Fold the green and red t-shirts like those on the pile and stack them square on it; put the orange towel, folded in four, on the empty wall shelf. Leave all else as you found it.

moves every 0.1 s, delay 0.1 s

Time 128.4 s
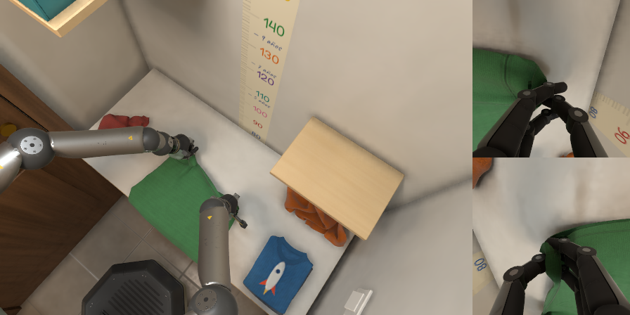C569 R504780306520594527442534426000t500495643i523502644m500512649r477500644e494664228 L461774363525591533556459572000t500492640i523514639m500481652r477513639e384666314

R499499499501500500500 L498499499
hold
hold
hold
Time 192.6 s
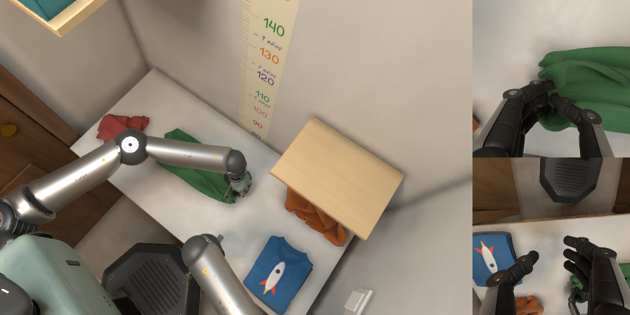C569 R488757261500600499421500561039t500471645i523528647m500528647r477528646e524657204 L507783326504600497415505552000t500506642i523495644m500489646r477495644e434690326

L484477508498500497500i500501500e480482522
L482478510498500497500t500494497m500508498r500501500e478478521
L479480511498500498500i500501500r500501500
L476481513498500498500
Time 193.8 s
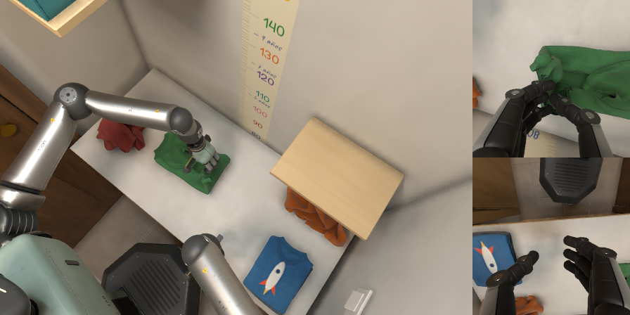C569 R488756261500600499421500561039t500471645i523528647m500528647r477528646e524657204 L479765344517598489416520551000t500506643i523497644m500489647r477497644e397678354

L474497515499500497500e469499509
L474498515498500498500e469500508
L474500515498500498500e472503506
L475502514e474504505
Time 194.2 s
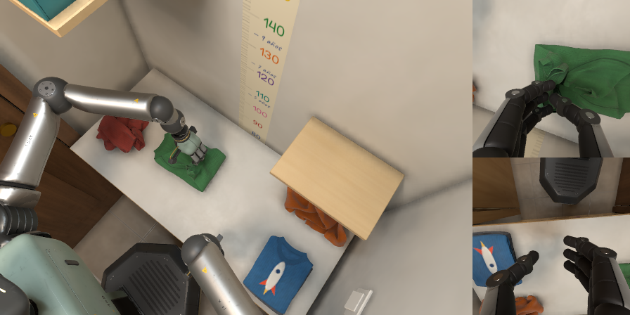C569 R487757261500600499421500561039t500471645i523528647m500528647r477528646e524657205 L468764350520597487417524551000t500506643i523497644m500489647r477497644e382678358

L475505515499500499500e475504504
L475509514499500499500
L475511514499500498500
L477512513
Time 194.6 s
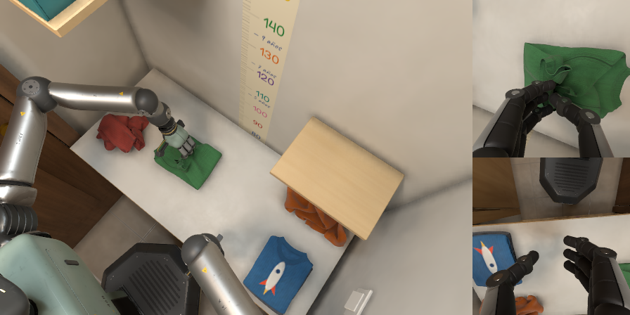C569 R488756261500600499421500561039t500471645i523528647m500528647r477528646e524657205 L457767357523596486418527550000t500506643i523497644m500489647r477497644e370680360

L478513513499500499500
L479514512499500498500
L479516511
L480518510
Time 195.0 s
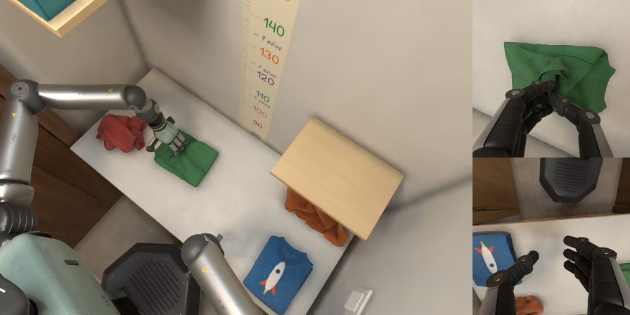C569 R488756261500600499421500561039t500471645i523528647m500528647r477528646e524657205 L447774363525595484419530550000t500506643i523497644m500489647r477497644e360683360

L483518510500499499500
L487516507
L491512505500500499500
L495505502t500493497
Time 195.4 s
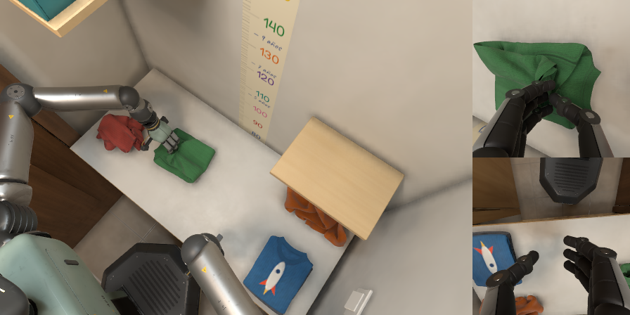C569 R487756261500600499421500561039t500471645i523528647m500528647r477528646e524657205 L440782367526595484419531549000t500506643i523497644m500489647r477497644e354687360

hold
Lm500510497
Lt500492497i500501500r500501500
hold
Lt500492496
L501499498t500492496i500501499m500511496r500501500
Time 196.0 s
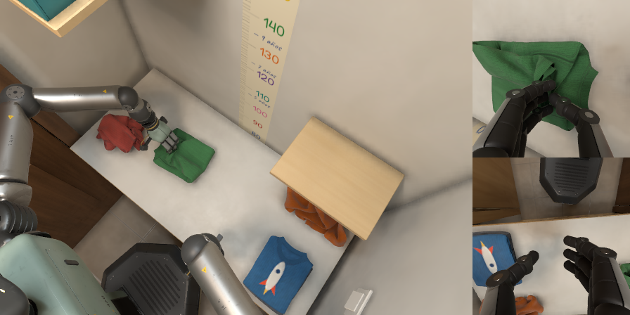C569 R487756261500600499421500561039t500471645i523528647m500528647r477528646e524657205 L439783368527595484419531550000t500505643i523498644m500488648r477498644e353688360

hold
L501499498
hold
hold
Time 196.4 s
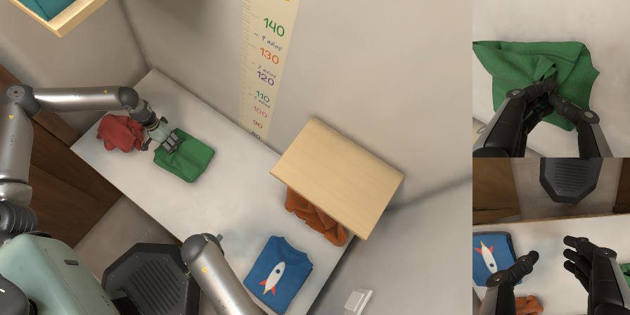C569 R487756261500600499421500561039t500471645i523528647m500528647r477528646e524657205 L440783367527595484419531550000t500505643i523498644m500488647r477499644e353688360

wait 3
L498499500501500502500
L497500501502500504500t500495497i500499501m500509497r500499500
L497500501503500504500t500503500i500493502m500503498r500493502
L497500500503500505500t500505501i500493503m500503499
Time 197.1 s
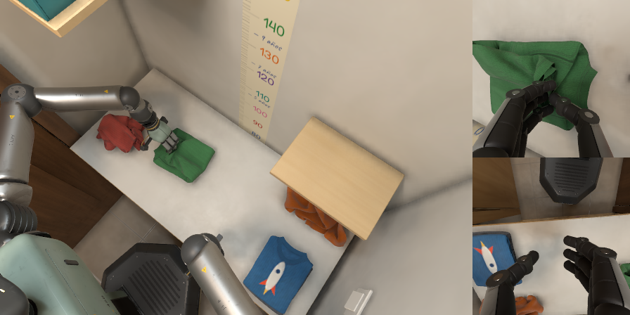C569 R487756261500600499421500561039t500471645i523528647m500528647r477528646e524657205 L439783368524596485418528550000t500505643i523498644m500488648r477498644e355687360

L497500500503500505500t500509502i500490502m500498499r500490502
L496500501503500505500t500507502i500495501m500500499r500495501
L497500501503500504500t500507501i500494501m500496500r500494501
L497500500503500504500t500502500i500498500m500499500r500498500
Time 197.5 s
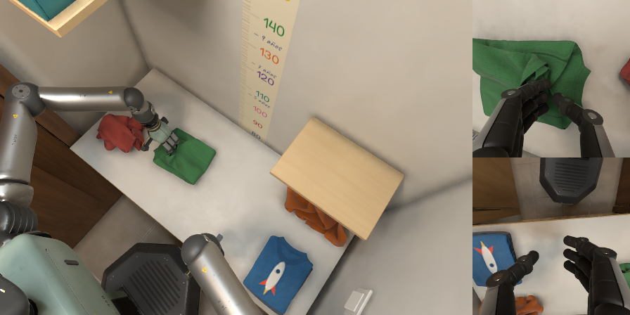C569 R487756261500600499421500561039t500471645i523528647m500528647r477528646e524657205 L438783369517598489416520551006t500512645i523489646m500489646r477489646e358686360

L497499501503500505500t500504500i500495500m500495500r500495500
L497499501503500505500t500501500i500498500m500498500r500498500
L497500500503500504500t500505500i500495500m500495500r500495500
L496500500503500504500t500502500i500498500m500499500r500498500
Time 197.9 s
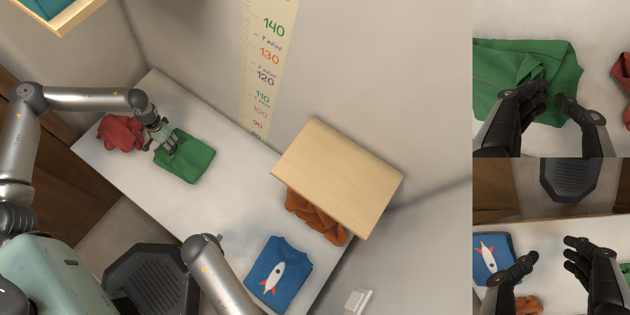C569 R487756261500600499421500561039t500471645i523528647m500528647r477528646e524657205 L436783370510599493415512552013t500516645i523485646m500485646r477485647e361686360

L497500501503500505500t500505500i500496500m500496500r500495500
L497500501503500505500t500507500i500493500m500493500r500493500
L493500503503500505500t500510500i500490500m500490500r500490500
L489500506503500504500t500509500i500491500m500491500r500491500
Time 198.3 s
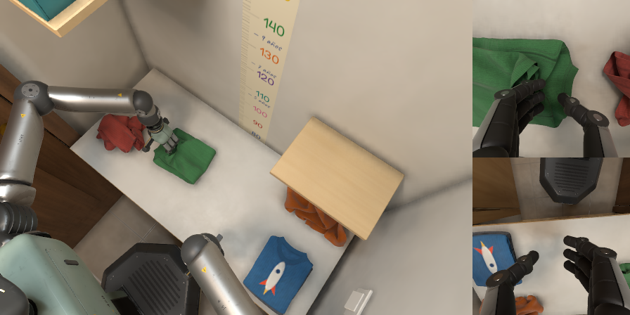C569 R487756261500600499421500561039t500471645i523528647m500528647r477528646e524657205 L435784371503600498415504552022t500521645i523481646m500481646r477481647e365685361

L485500509504500506500
L483500510505500508500e509492500
L486499506505500508500r500499500e514488499
L492497501504500506500e513491499
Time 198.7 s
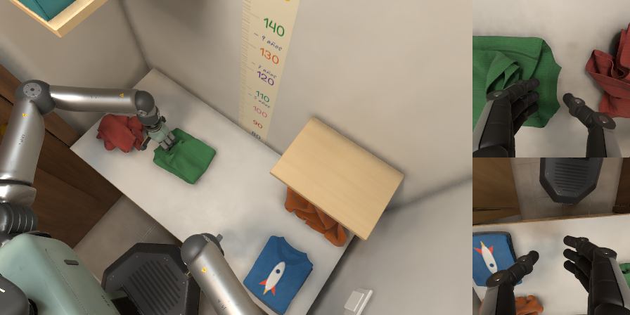C569 R487756261500600499421501561039t500471645i523528647m500528647r477528646e524657205 L428784375494600503415493552038t500529645i523472647m500473646r477472647e367683360

L495491497503500504500e508492499
L496485495e502489499
L496480493e498486499
L497476493e498482498
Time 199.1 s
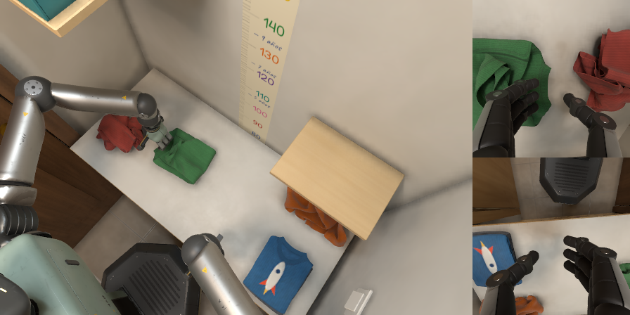C569 R488757261500600499421500561039t500471645i523528647m500528647r477528646e524657204 L426781375488599508416486552039t500529645i523472647m500472646r477472647e369679360

L497475492e498480497
L497475492e497482497
L497477491500500499500e492487498
L496479491500500497500e487490498
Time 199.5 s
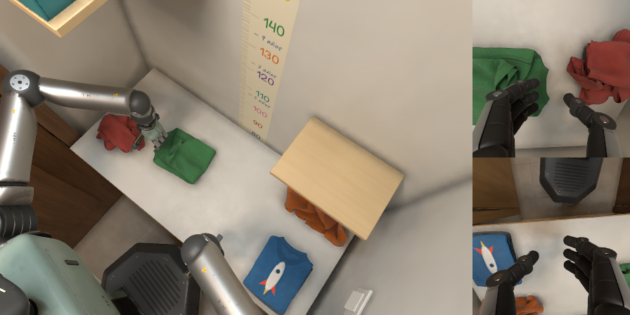C569 R487757261500600499421500561039t500471645i523528647m500528647r477528646e524657205 L425771372488599508415486552039t500529645i523472647m500472646r477472647e366670359

L496481491501500496500
L496480490501501495500
L497480490501501495500e485490496
L497481489501500496500e488486495
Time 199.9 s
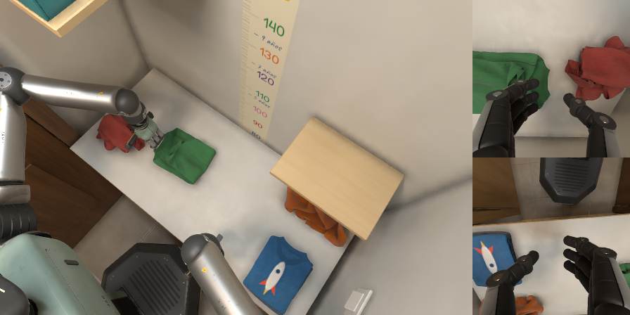C569 R487756261500600499421500561039t500471645i523528647m500528647r477528646e524657205 L423762368494599509415491552039t500529645i523472647m500472646r477472647e358667358

L497481488501500496500e487490496
L497481488502500495500
L497482488502500495500
L497482488501500496500
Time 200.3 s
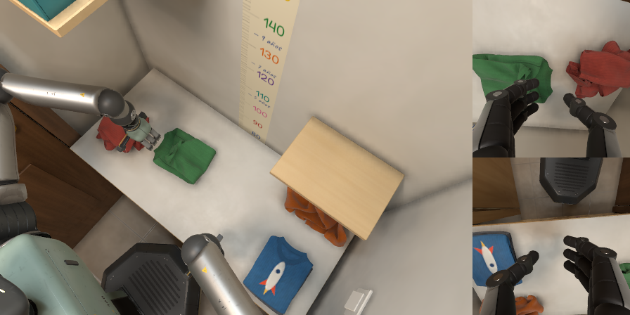C569 R488756261500600499421500561039t500471645i523528647m500528647r477528646e524657205 L422754364501599511415495552039t500529645i523472647m500472646r477472647e351663356

L497482487501500496500
L497483487501501496500
L497486489501500496500
L498489491501500497500
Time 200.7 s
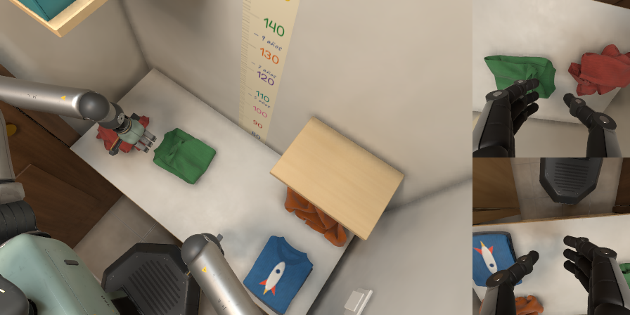C569 R487756261500600499421500561039t500471645i523528647m500528647r477528646e524657205 L421747359508599513415500552039t500529645i523472647m500472646r477472647e344662355

hold
hold
hold
hold
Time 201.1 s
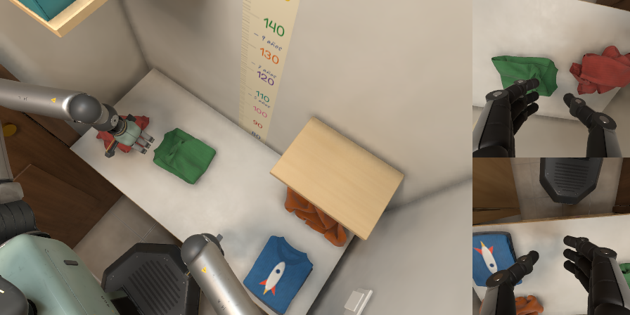C569 R487756261500600499421500561039t500471645i523528647m500528647r477528646e524657205 L421744357511598514415502552039t500529645i523472647m500472646r477472647e342662354

hold
L501499498 B500500501
L504499497500501500500 B500500504
L507499497500502500500 B500500507
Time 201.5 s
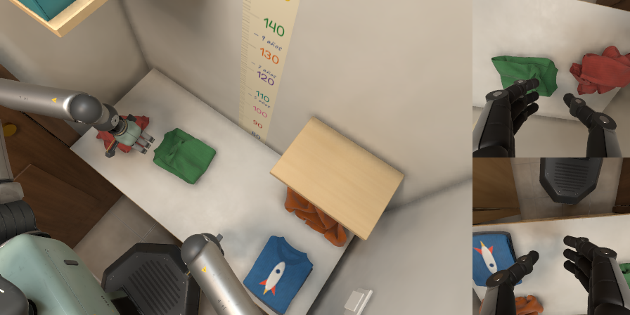C569 R487756261500600499421500561039t500471645i523528647m500528647r477528646e524657205 L421744357511598514415502552039t500529645i523472647m500472646r477472647e342662354

L510499497500502500500 B500500510
L512499496500502500500 B500500513
L514498495500503500500 B500500515
L516498495500504500500e517491501 B500500517
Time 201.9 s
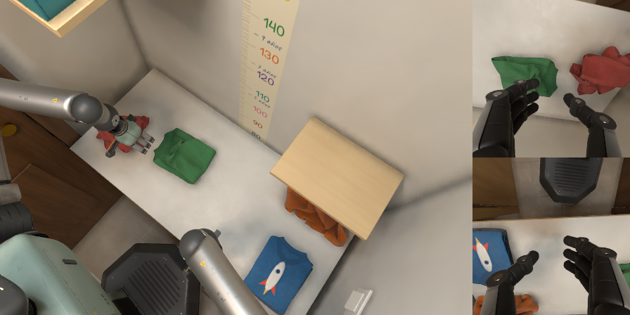C569 R486756265500600499419500558039t500471645i523528647m500528647r477528646e525657209 L421744356510599514415502552039t500529645i523472647m500472646r477472647e342661353

L518499495500504500500 B500500519
L520499494500504499500 B500500521
L520500494500504499500 B500500521
L521499494500505500500 B500500522
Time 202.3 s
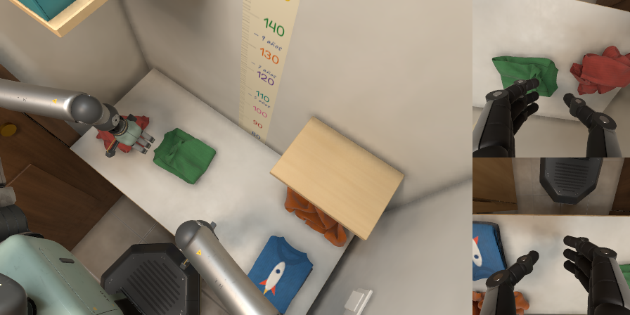C569 R483756270500600499415500553039t500471645i523528647m500528647r477528646e525657216 L421744357511598514415502552039t500529645i523472647m500472646r477472647e342658351

L521499493500505500500 B500500522
L521499493500504500500 B500500523
L520499494500504500500 B500500522
L520499494500504500500 B500500521
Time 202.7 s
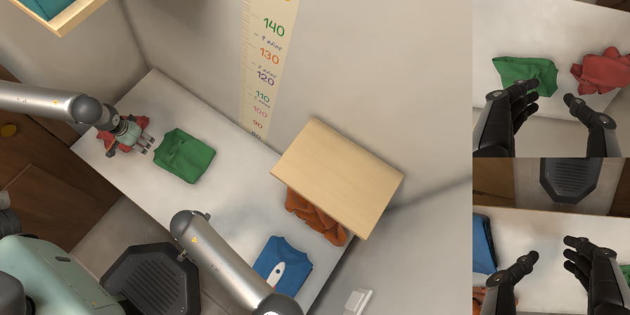C569 R479756276500600499412500547039t500471645i523528647m500528647r477528646e525657225 L421744356510599513415502552039t500529645i523472647m500472646r477472647e343656349

L519499494500504500500 B500500519
L517499495500504499500e518495500 B500500519
L515499495500504499500 B500500517
L512499496501503500500 B500500514
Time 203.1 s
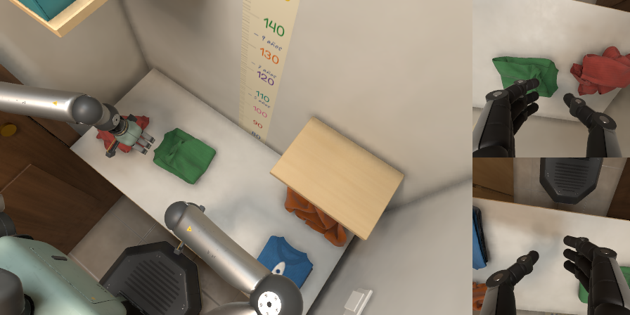C569 R476756281500600499409500542039t500471645i523528647m500528647r477528646e524657234 L421744357511599513415502553039t500529645i523472647m500472646r477472647e343654346

L510499496501502500500 B500500511
L508499497500501500500 B500500509
L505499498500501500500 B500500506
hold
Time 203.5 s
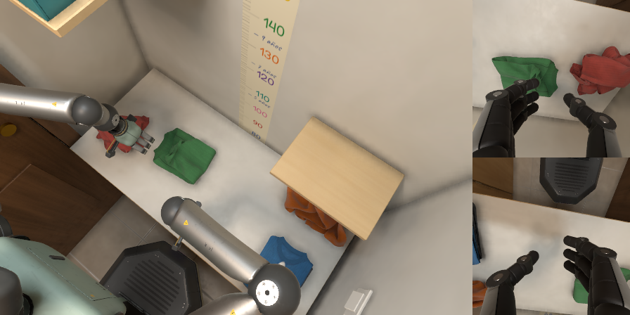C569 R473757284500600499408500539039t500471645i523528647m500528647r477528646e523657238 L421744356510598514415502552039t500529645i523472647m500472646r477472647e343653345

L500499499
hold
hold
R500500509500501500500 L499499500
R500500520501502501500 L497499501
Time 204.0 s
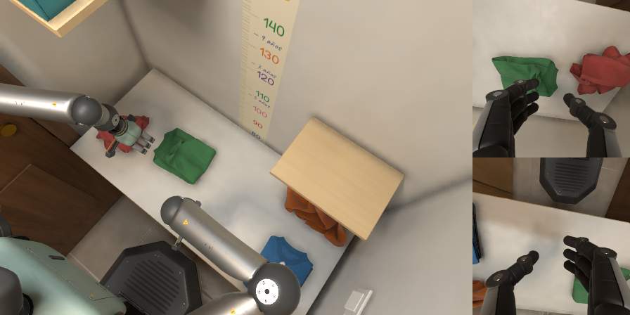C569 R473757284500600499408500539039t500471645i523528647m500528647r477528646e523657239 L421744357511598514415502552039t500529645i523472647m500472646r477472647e343653345

R499501531501503502500 L495500503
R499502538501503502500 L495501504501500499500
R500503540502503502500 L495501504
R500504539502504503500m500501500r500501500 L495501504
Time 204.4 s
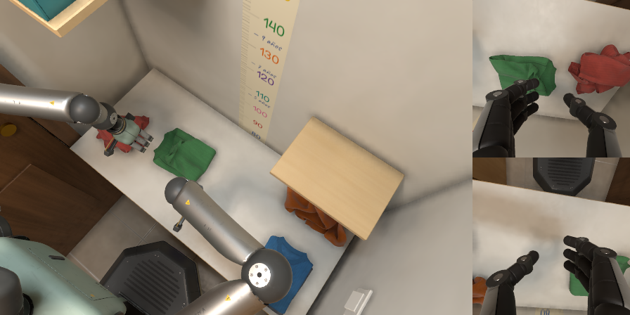C569 R473757299497600500410498543039t500471645i523528647m500528647r477528646e520659246 L419744358511598515415502552039t500529645i523472647m500472646r477472647e341654345

R501506538502504503500e488507520 L495501504501500499500
R501507537502504502500e487506520 L496502505
R501508534502504502500e488510519 L496502505
R501509534502504502500e488511518 L496502505501500500500
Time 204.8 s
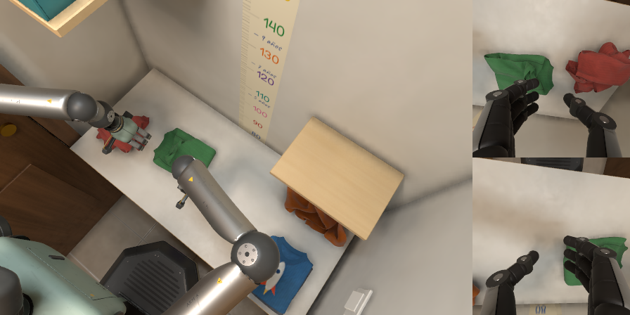C569 R474760316494600503413493548040t500471645i523528647m500528647r477528646e515662254 L417745361512598515415502553039t500529645i523472647m500472646r477472647e338655345

R501510533502503502500 L497502506501500499500
R501512531502502502500 L497503507501500499500
R501516530 L498504509502500499500
R502521529501501500500 L500505510
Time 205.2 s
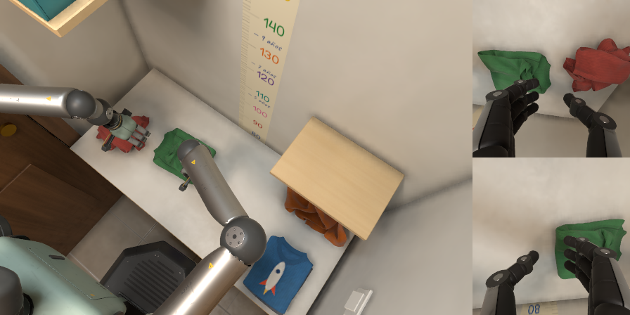C569 R474766331491599505415489551040t500471645i523528647m500528647r477528646e509667262 L416747364513598517415503553039t500529645i523472647m500472646r477472647e336656345

R502527528 L501507512501500499500
R501528525 L502507513501500499500
R501525519 L502506511501500499500
R501517513 L502504508
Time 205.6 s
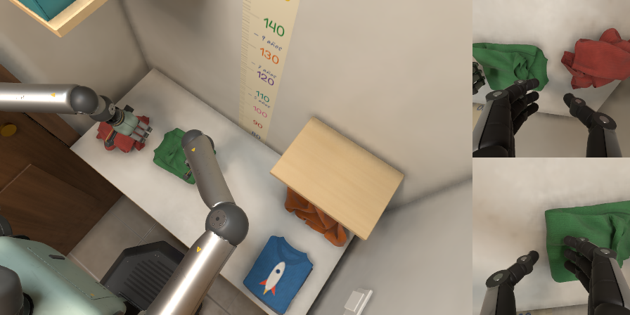C569 R475778344491599505415489552040t500471645i523528647m500528647r477528646e500676272 L416750370514597518415503553039t500529645i523472647m500472646r477472647e336659346

R501509506 L501501503501500500500
L501499499
hold
hold
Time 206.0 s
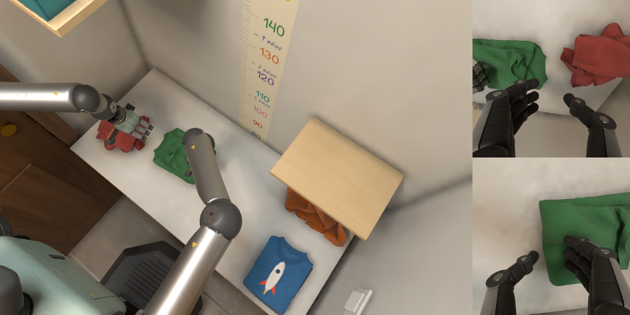C569 R475781346491599506415489552040t500471645i523528647m500528647r477528646e497680275 L417751372515597519415503553039t500529645i523472647m500472646r477472647e337660346

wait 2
R501499498
hold
R501499498
hold
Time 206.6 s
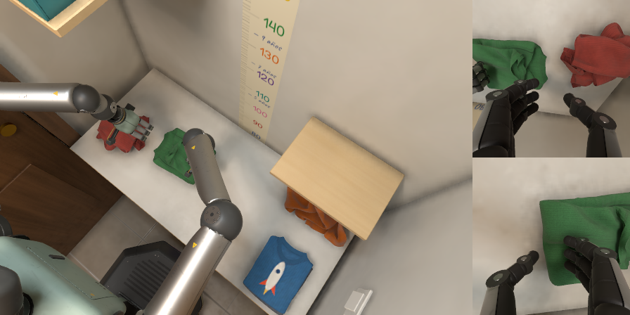C569 R475781346491599506415489552040t500471645i523528647m500528647r477528646e497680274 L417751372515597519415503553039t500529645i523472647m500472646r477472647e337660346

hold
R500503499
R500508499
R500510498
R501509498
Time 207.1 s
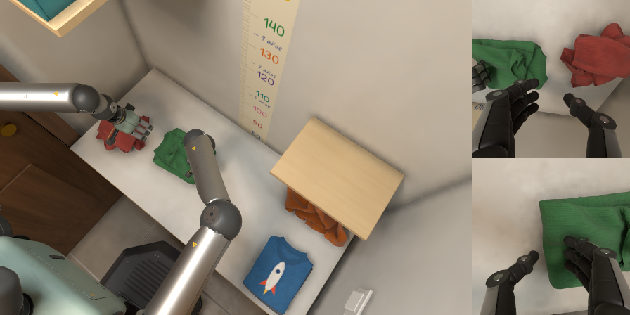C569 R475784346491599506415489552040t500471645i523528647m500528647r477528646e497681275 L417751372515597519415503553039t500529645i523472647m500472646r477472647e337660346

R501509499
R500509499
R500509499
R500508499
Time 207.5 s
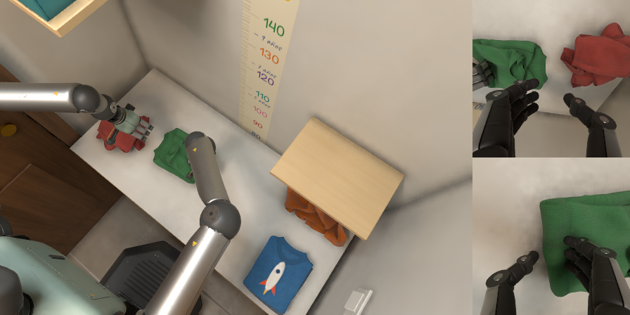C569 R476788347491599506415489552040t500471645i523528647m500528647r477528646e496684275 L417751372515597519415503553039t500529645i523472647m500472646r477472647e337660346

R500505498
Rr500500501
Rt500499500
hold
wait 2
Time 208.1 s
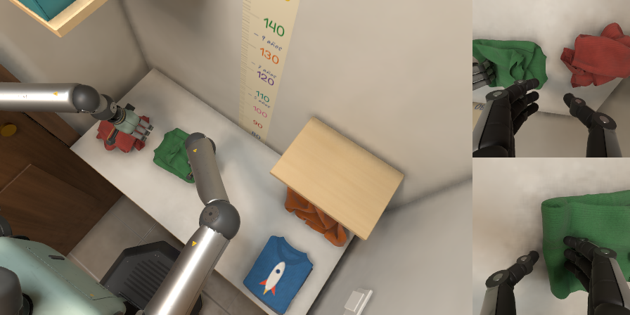C569 R475789347491599506415489552040t500470645i523528647m500528647r477528646e496685276 L417751372515597519415503553039t500529645i523472647m500472646r477472647e337660346

R500502498t500501500i500498500m500498500r500498500
R499502499t500503500
R498502499t500508498i500496499m500495499r500496499
R498502499t500510498i500495499m500495499r500495499e494499504
R498501499t500513497i500493499m500493498r500493499e494498504
R498501499t500512496i500493499m500493498r500493499e494502503
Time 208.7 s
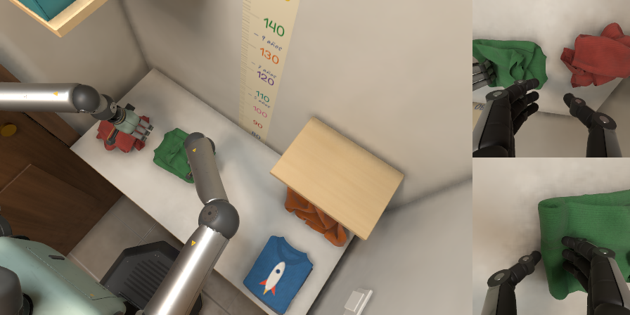C569 R475789347491599506415489552030t500476644i523525646m500524646r477525645e495685276 L417751372515597519415503553039t500529645i523472647m500472646r477472647e337660346

R498501499t500510497i500493499m500493499r500493499
R499501499t500507498i500494499m500494499r500494499
R499501499t500505499i500494499m500495500r500494500
R499500499t500504500m500496500r500495500
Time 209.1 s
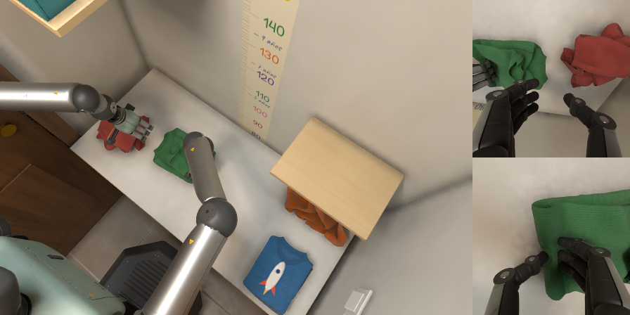C569 R474789348491599506415489552011t500487640i523518645m500517645r477518644e494685277 L417751372515597519415503553039t500529645i523472647m500472646r477472647e337659346

R499500499t500504500i500495500m500496500r500495500
R499501499t500504499i500495499m500496499r500495499
R499501499t500504499i500495499m500496499
R499500499t500505499i500495499m500496499r500496499
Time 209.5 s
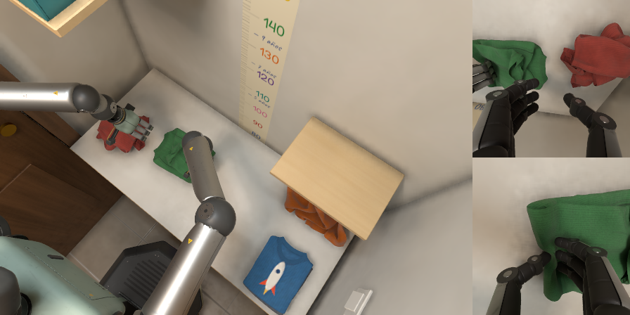C569 R473789348491599506415489552004t500491640i523514645m500513645r477514644e493685277 L417751372515597519415503553039t500529645i523472647m500472646r477472647e337659346

R499500499m500496499r500496500
R498500499
R498501499t500505499i500497500m500495499r500496500
R498501499i500497500
